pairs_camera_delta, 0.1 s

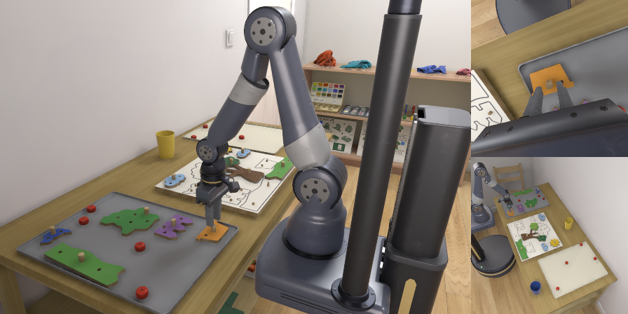R -65 182 1034, -1 92 39, -47 34 -82, 29. Base. Camera 1449, 1 -92 -39

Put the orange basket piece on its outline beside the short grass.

position x=+0 y=+1 z=+1 | base forward=+0 left=+0 turn_left=+0.0
